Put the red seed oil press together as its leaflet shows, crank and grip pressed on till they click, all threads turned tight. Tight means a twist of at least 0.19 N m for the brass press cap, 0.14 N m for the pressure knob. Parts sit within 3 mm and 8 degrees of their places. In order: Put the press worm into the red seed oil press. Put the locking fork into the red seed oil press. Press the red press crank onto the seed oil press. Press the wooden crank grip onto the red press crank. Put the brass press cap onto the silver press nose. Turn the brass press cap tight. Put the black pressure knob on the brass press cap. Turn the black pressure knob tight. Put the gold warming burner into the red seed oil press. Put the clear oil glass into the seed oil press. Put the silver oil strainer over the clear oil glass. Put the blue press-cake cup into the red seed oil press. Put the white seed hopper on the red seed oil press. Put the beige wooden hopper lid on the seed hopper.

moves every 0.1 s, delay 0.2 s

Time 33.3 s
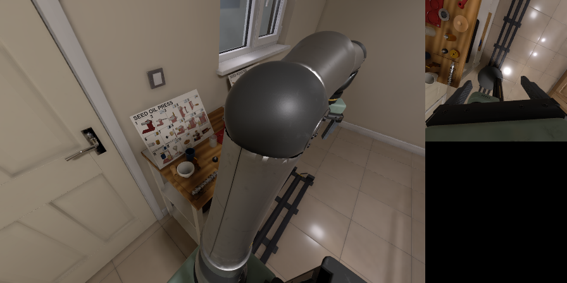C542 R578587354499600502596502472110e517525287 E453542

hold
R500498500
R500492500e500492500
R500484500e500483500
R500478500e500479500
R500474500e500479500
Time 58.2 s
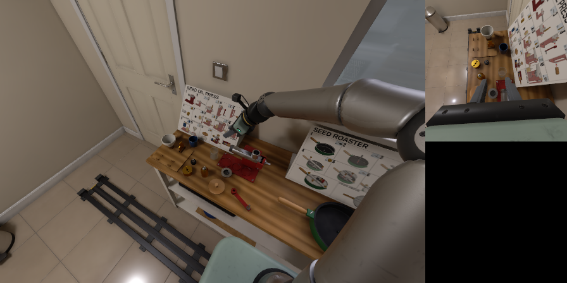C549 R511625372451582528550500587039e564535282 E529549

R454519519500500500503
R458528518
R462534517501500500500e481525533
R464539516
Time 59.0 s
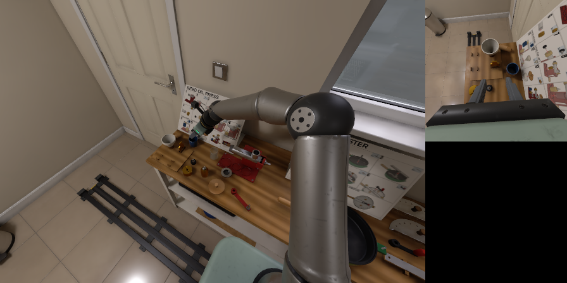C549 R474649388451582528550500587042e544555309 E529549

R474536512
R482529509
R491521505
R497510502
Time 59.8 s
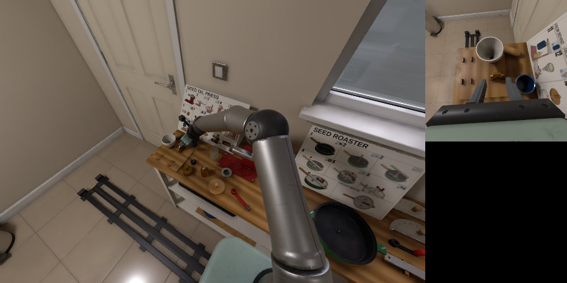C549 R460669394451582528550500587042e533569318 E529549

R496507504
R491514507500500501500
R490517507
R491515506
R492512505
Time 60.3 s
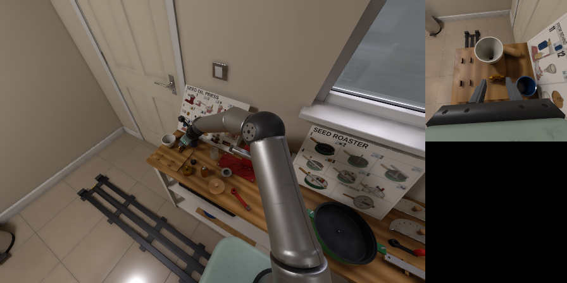C549 R457673396450582528550501587042e531574320 E529549

R494509503
R498504501
hold
R500500500501500500460
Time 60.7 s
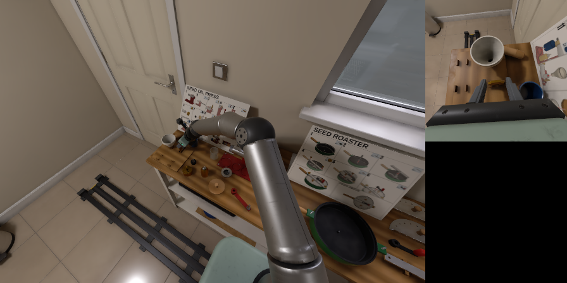C549 R454678398450582528550500587042e528579321 E529549

R500500500501500500460
R500500500500500500460
hold
hold
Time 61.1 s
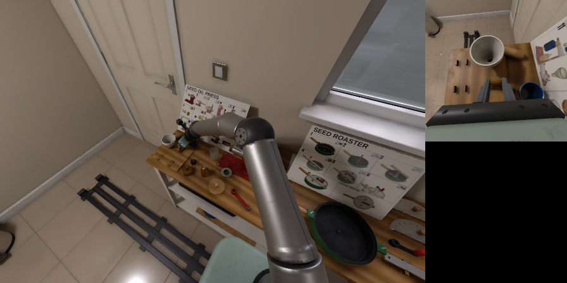C549 R454678398450582529550500587021e529578321 E529549

hold
R500488500
R501475499
R506464494e509475490
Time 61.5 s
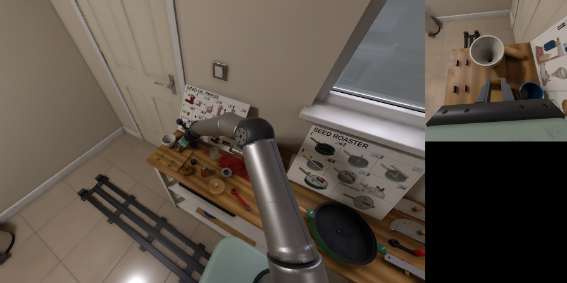C549 R454676398450582529550500587021e529577321 E529549

R512461489
R519458483
R522457478
R524457476
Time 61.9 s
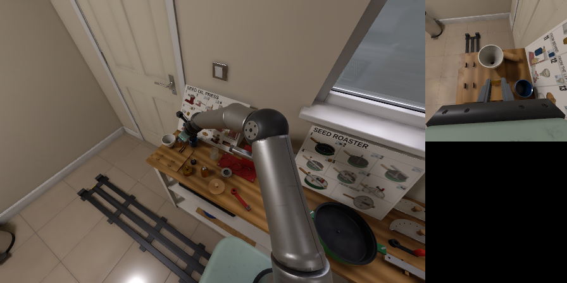C549 R459659393450582529550500587021e534564314 E529549

R525457476
R525458476
R526459475
R530463475
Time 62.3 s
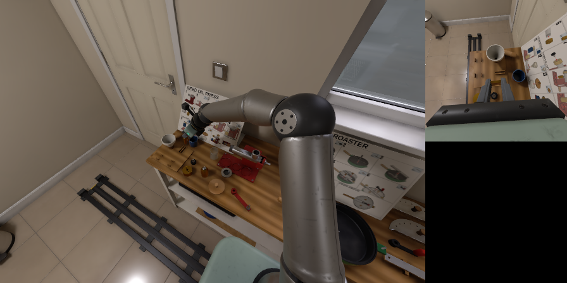C549 R470640383450582529550500587021e544547301 E529549

R536469475e526476466
R542478476e528480467
R547486476e526483468
R549492477e524486470
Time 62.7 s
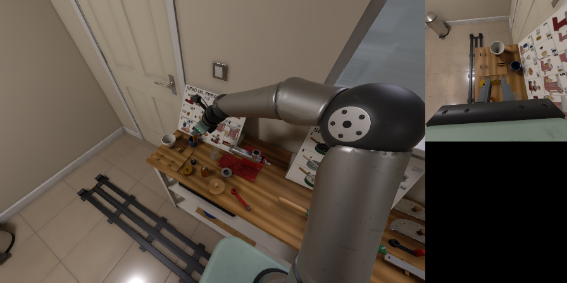C549 R486627372450582529550499587021e554535285 E529549

R550497478e522489472
R550500479e519491473
R551501479e516492473
R551500478499500500500e512493473
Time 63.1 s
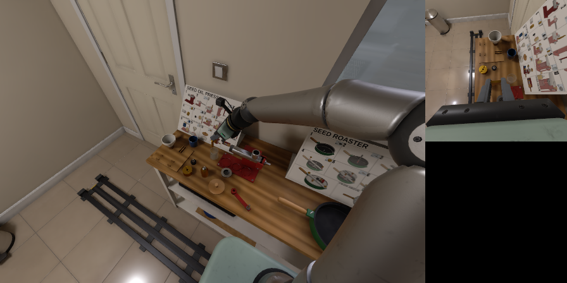C549 R508625362450582529550500587021e564530272 E529549

R551500478e509493474
R551501479
R551501481
R552504486
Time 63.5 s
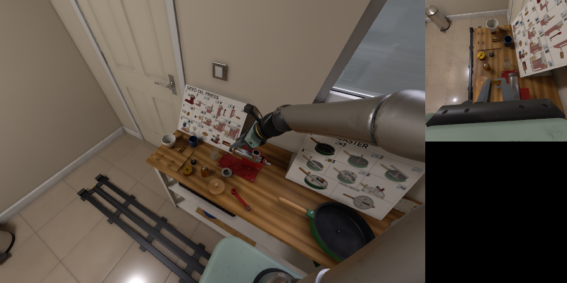C549 R530625352450582529550500586021e568527261 E529549

R551508493
R544515506
R534519517
R520521516
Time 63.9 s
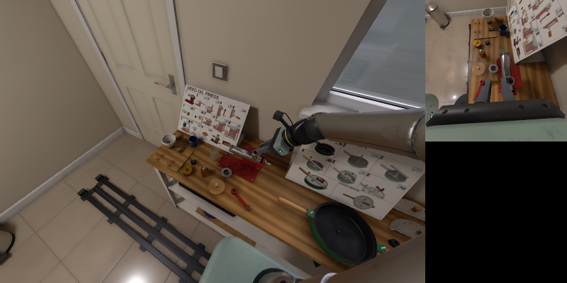C549 R552629350450582529550500587021e575528259 E529549

R509518509
R502510503
hold
hold
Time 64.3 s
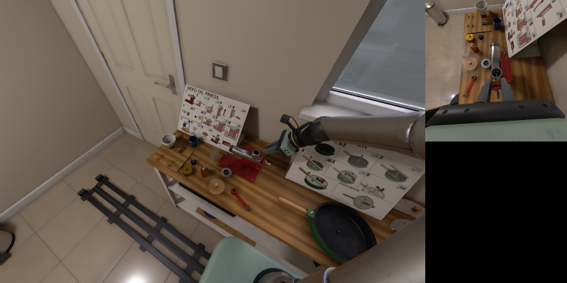C549 R557636354450582528550500587021e583533265 E529549

hold
hold
R501506499e507504500
R501513498
R501515499
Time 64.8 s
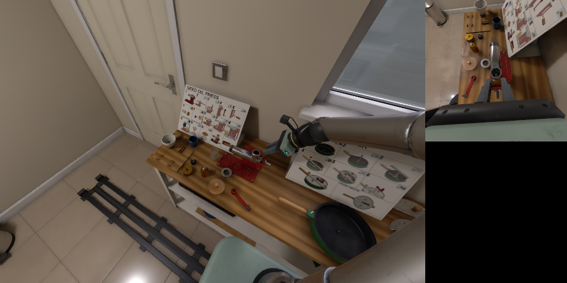C549 R557636354450582529550500587021e584534265 E529549

R500515500
R500515500
R500515500
R500512500
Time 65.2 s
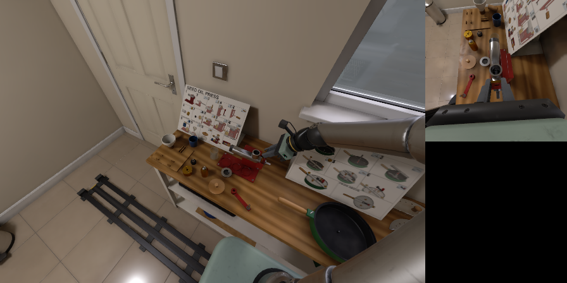C549 R558643354450582528550500587021e588537268 E529549

R500508500
R500504499
hold
R500501500
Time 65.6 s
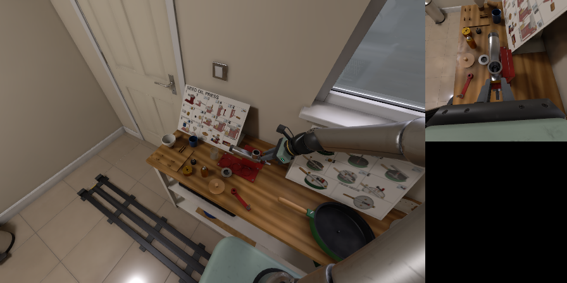C549 R557647354450582529550500587021e590538270 E529549

hold
R500501500500500500519
hold
hold
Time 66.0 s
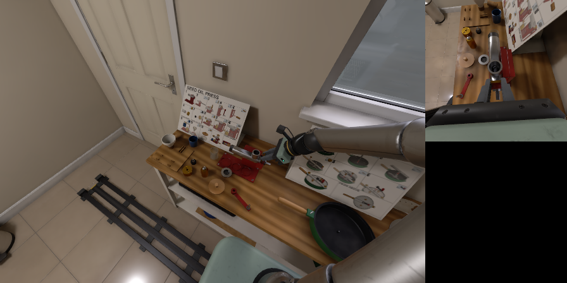C549 R558647354450582529550500587023e590538270 E529549

hold
hold
hold
hold
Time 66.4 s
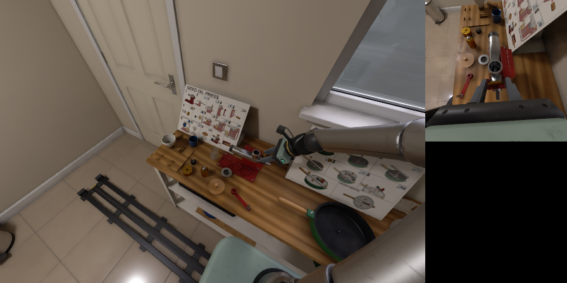C549 R557648354450582529550500587040e590539270 E529549

hold
R506491496
R510481493500499500500
R504476491500492500500
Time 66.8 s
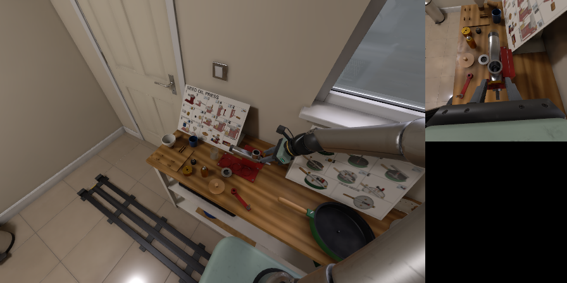C549 R558647353450582529550500587040e590538269 E529549

R493477491500483500503
R483481492500476500500
R475485491499471500500
R472489492499469500500
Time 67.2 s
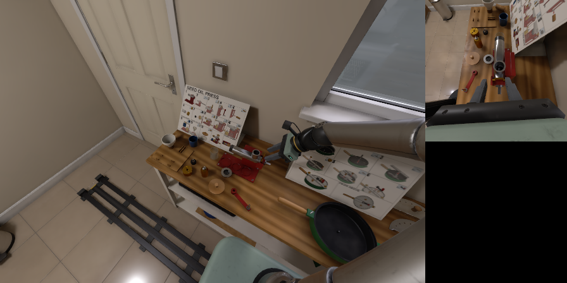C549 R558637350446582520534499594043e587535266 E529549

R471492492500469500503e504509518
R472495491500470500500e504511521
R472497491499470500500
R472500492499469500500
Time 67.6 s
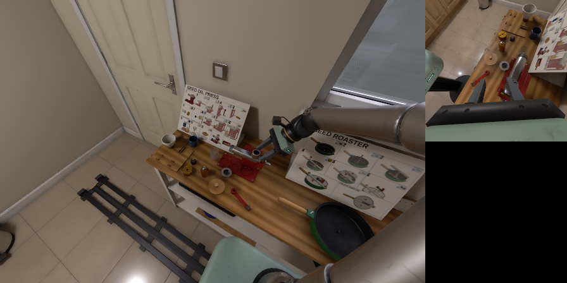C549 R545633346443582493488500599046e587539274 E529549

R474504493500469501500
R479510493500469501500
R483514494500470500503
R486519495500470500500e495522532
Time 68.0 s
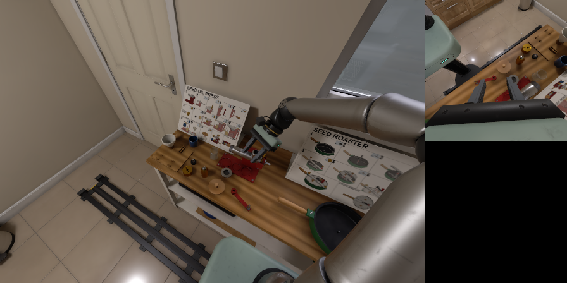C549 R534634342452582468444500583046e585545286 E529549

R490524495500469500500e494525532
R493527496500469500500e490525531
R494528496500470499500e487524529
R495529497500470499500
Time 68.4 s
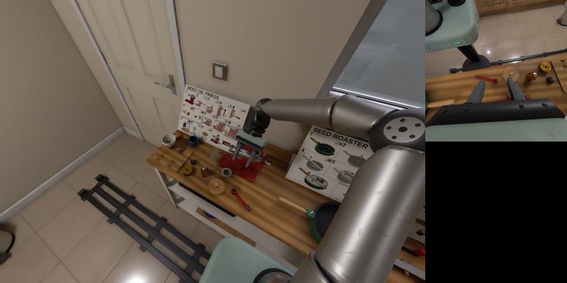C549 R529643340472582449412500548049e582555300 E529549

R495529498500469500500
R494529498500469500500
R495529499500469500500
R495529500500470500500
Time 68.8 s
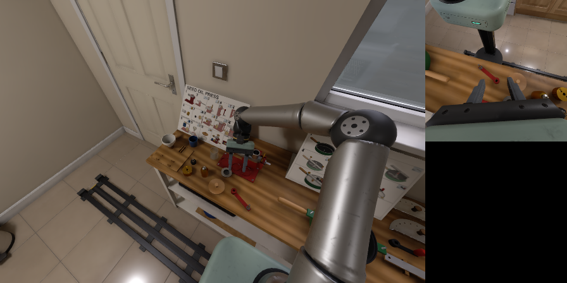C549 R526655339499581442400500503049e575565311 E529549

R495528500501470499500e481518517
R495527500501472499500
R496526500500475500500
R499523498500484500500
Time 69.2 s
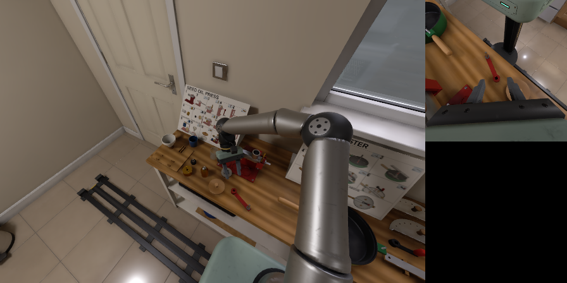C549 R524668339525581448410501457049e566574319 E529549

R502518495501493500500
R503510496
hold
R500500500500500500500
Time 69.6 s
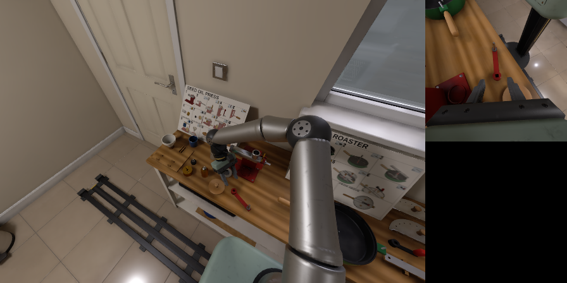C549 R524678337535582454420501440049e563577321 E529549

hold
hold
R502511496
R504523493
R505528491e504516506
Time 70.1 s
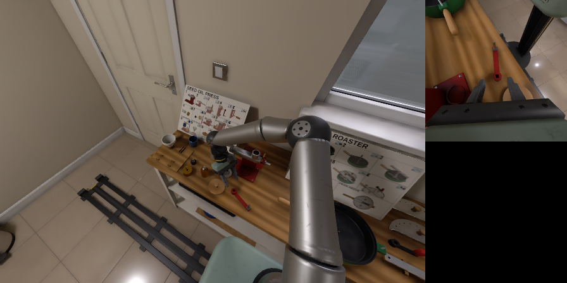C549 R524680337536582454420501440049e563578322 E529549

R506526491500499501500
R505520492
R504513494500500500500
R502506497
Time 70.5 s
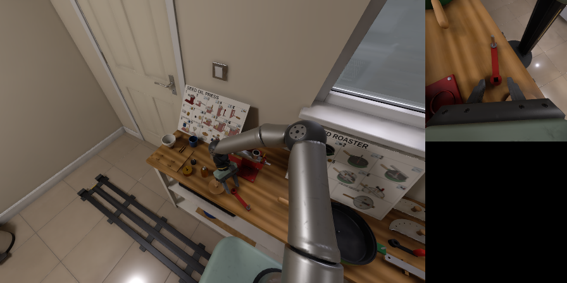C549 R527691333535582454421500439049e564583324 E529549

hold
R500500500
R500500500500500500460
R500500500500500500460
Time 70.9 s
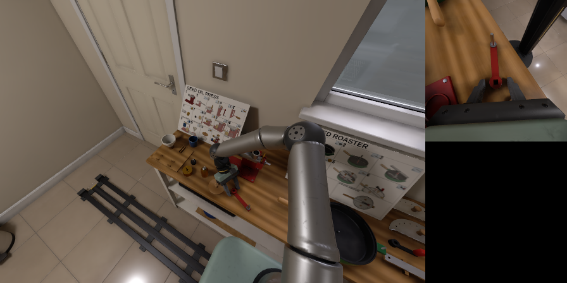C549 R527692332535582454421500439049e564584324 E529549

R500500500500500500468
hold
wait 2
R501489500
R501477499502499502500
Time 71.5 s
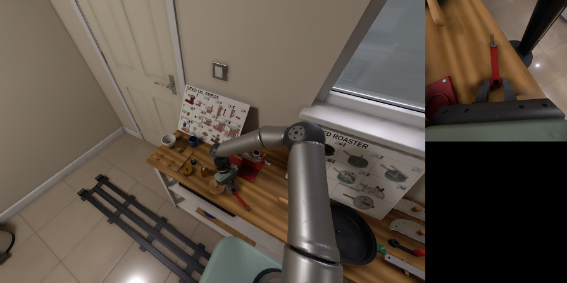C549 R527692332535582454421500439027e564584324 E529549

R504466497507498506500e518466480
R507460496511496510500e529455468
R509457493515495514500e534447456
R510456492518494516500e536445445
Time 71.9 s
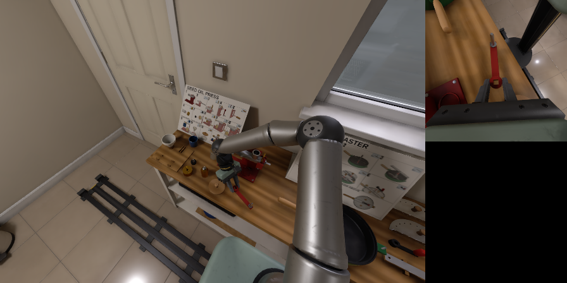C549 R529678331529589464423500437027e572570315 E529549

R513459494518494517500
R516463496517494518500
R521469498517494518500e528464429
R525475499517494518500e519469429
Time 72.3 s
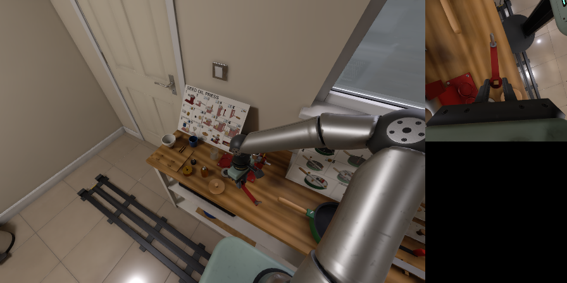C549 R535661328506600493429499429027e588548288 E529549

R531483503516494519500e523484435
R538489506516494520500e541505442
R542493509517494520500e563532446
R543496510516494520500e574555448
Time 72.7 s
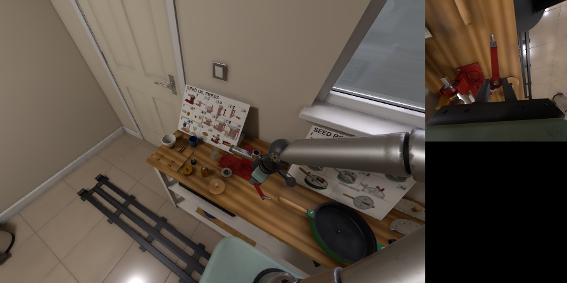C549 R548653329477596517437498423027e601541259 E529549

R542500513516494520500e569569453
R540504517516494521500e557577462
R533508522514494521500e546583476
R524512526512494519500
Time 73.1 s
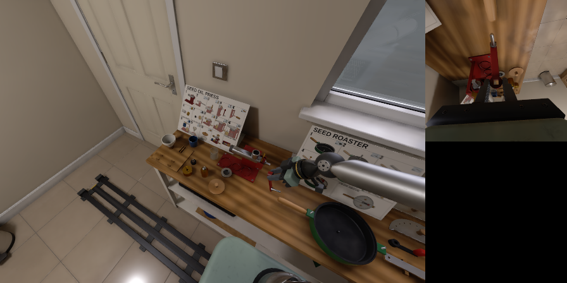C549 R566652335447577535445499417027e630570239 E529549

R510511524509496513500
R498507517505498507500
R494503510
R496501504
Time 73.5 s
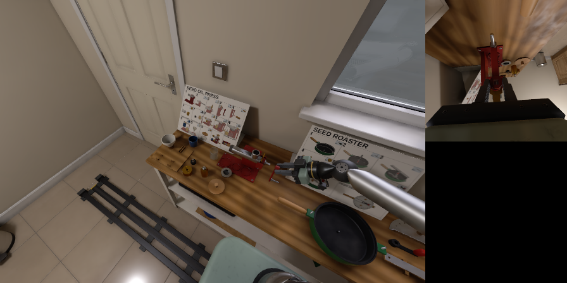C549 R572656345430558540450500413027e641598239 E529549

hold
hold
hold
R496500502501500501500
R492500505
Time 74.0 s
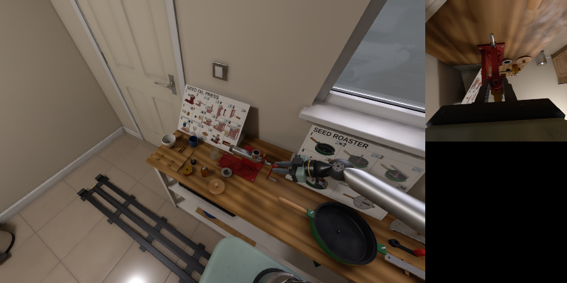C549 R571657346430558540450500413027e641598240 E529549

R491500505
R492500504
R492499505
R489499506
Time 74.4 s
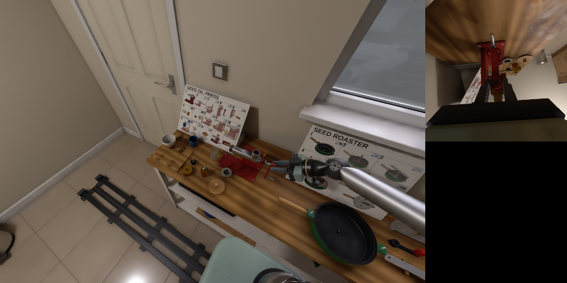C549 R567657348429558541450500413027e640598243 E529549

R489500506
R491500505
R493500504
R492500504
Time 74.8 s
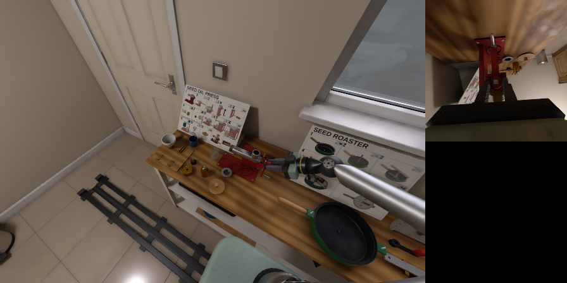C549 R563657350429558541450500413027e640596247 E529549

R492500504500500501500
R492500504
hold
R492500504
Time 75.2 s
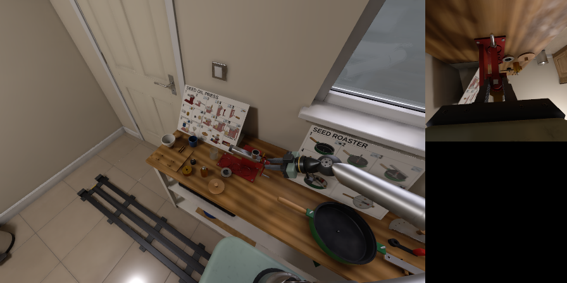C549 R563657351430558540450500413027e639595248 E529549

hold
R496500501
R500500499
R504500497
R507500495
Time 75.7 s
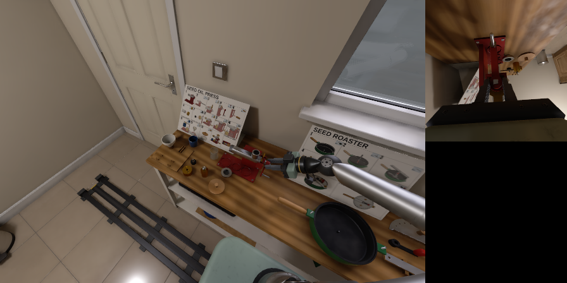C549 R563657350430558541450500414027e640596247 E529549

R506500496
R503500498
hold
hold
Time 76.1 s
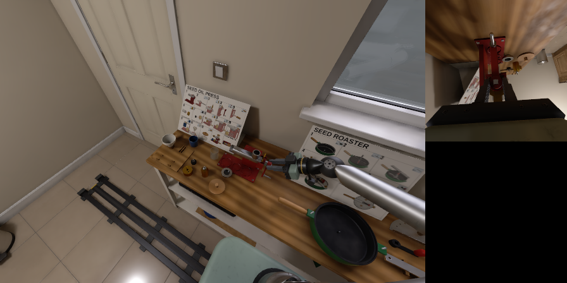C549 R565657350429557541450500413027e640597245 E529549

R500500500
R498500501
R495500503
R493500504
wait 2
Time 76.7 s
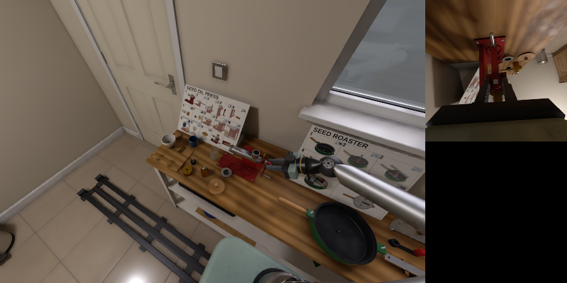C549 R563657351429557541450500413027e640596247 E529549

R497500501500500500519
hold
hold
hold
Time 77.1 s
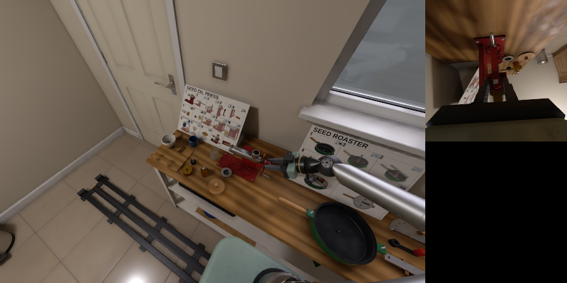C549 R562657351429557541450500413046e640596248 E529549

R501500500
hold
hold
hold
R507494496
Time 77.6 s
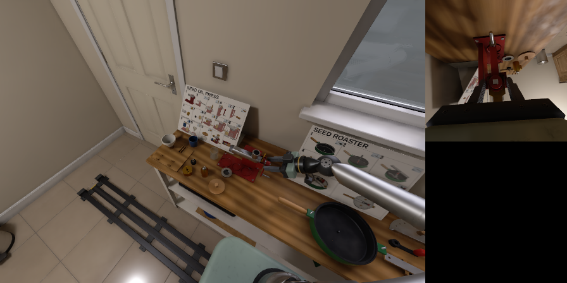C549 R562657351429557541450500413046e640596248 E529549

R514488492500501499500
R515481493498504498500
R510477497496508496500
R502475504493514492500e479441500
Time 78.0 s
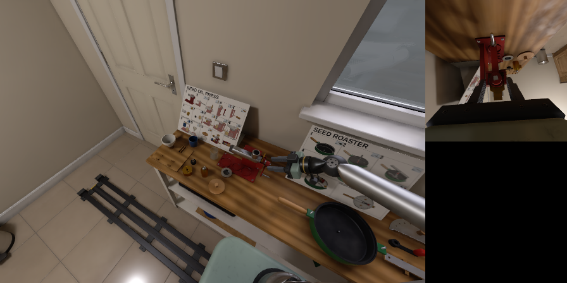C549 R567652349431559542448499415046e639592243 E529549

R495474510491518490500
R489476514490520490500
R488478514489521490500
R486483516488521490500
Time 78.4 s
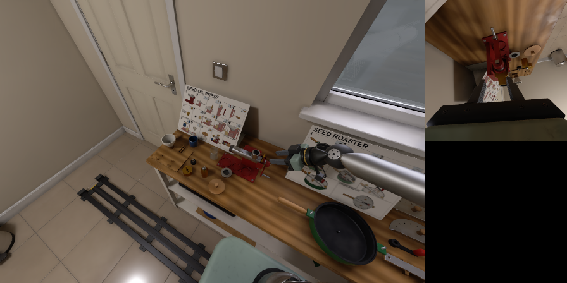C549 R566641352452573549428498431046e623561247 E529549

R483488518487522490500
R480494520486522492500e425461536
R477498521486522493500e445482538
R479500521486521494500e458493537
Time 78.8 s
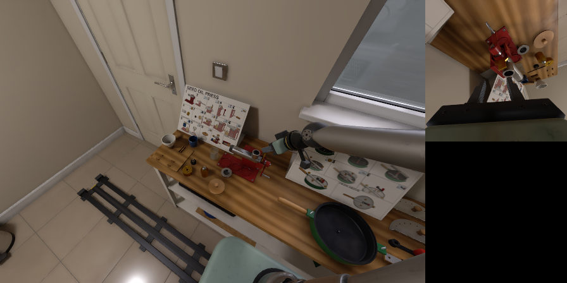C549 R559635360479587544409498459046e590535261 E529549

R480500518488519496500e465499534
R482500513490515497500
R488501509493510498500
R494501505496506499500
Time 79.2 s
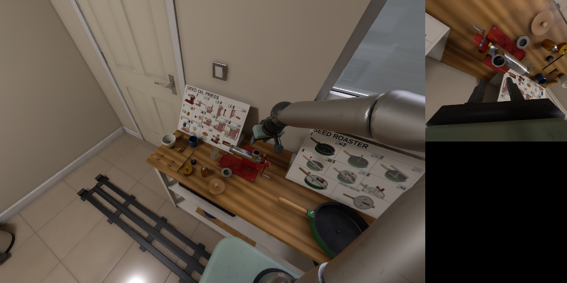C549 R550636367495595530401500486046e575534275 E529549

R498500502
hold
hold
hold
